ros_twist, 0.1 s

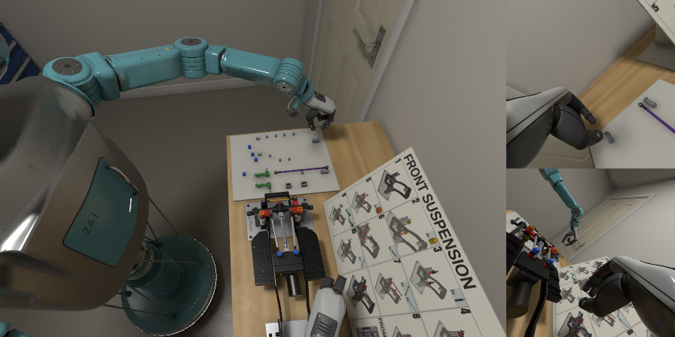R 631 -145 145, 35 45 -82, 29 79 55, 12, tips 15 33 124, 21 60 125, 4 60 125. L 662 351 104, 0 0 -100, -99 -12 -1, 7, tips 15 -32 124, 15 -63 125, 7 -43 74. Base. Camera 507 -228 732, -7 55 -83, 100 4 -6

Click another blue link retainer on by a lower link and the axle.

right_twist: {linear: {x: 0.000, y: 0.000, z: 0.000}, angular: {x: 0.00, y: 0.00, z: 0.00}}
right_gripper: {position: 0.012}
right_thumb: {thumb_x: 0.000, thumb_y: 0.000, thumb_z: 0.000}
right_index: {index_x: 0.000, index_y: 0.000, index_z: 0.000}
right_middle: {middle_x: 0.000, middle_y: 0.000, middle_z: 0.000}
left_twist: {linear: {x: 0.028, y: 0.133, z: -0.069}, angular: {x: -0.01, y: 0.02, z: -0.01}}
left_gripper: {position: 0.006}
left_thumb: {thumb_x: 0.000, thumb_y: 0.000, thumb_z: 0.000}
left_index: {index_x: 0.000, index_y: 0.000, index_z: 0.000}
left_middle: {middle_x: 0.000, middle_y: 0.000, middle_z: 0.000}
cmd_vel: {linear: {x: 0.000, y: 0.000}, angular: {z: 0.00}}
